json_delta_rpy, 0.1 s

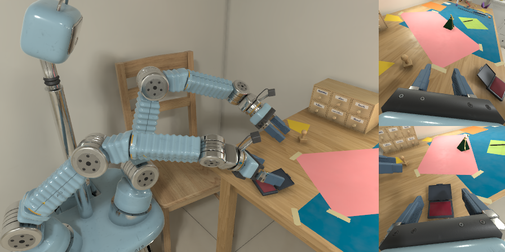R 462 433 72, 32 79 -53, 94 -33 7, 94. L 368 632 80, 80 28 -53, 32 -95 -1, 52. Camera 855 -192 656, -67 54 -52, 63 78 0

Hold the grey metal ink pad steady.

{"right": {"position": {"x": -2.3, "y": -2.2, "z": -3.0}, "rotation": {"roll": 0.1, "pitch": 1.1, "yaw": -0.5}}, "left": {"position": {"x": -3.9, "y": 20.9, "z": 1.3}, "rotation": {"roll": -0.5, "pitch": 0.0, "yaw": 3.9}}}
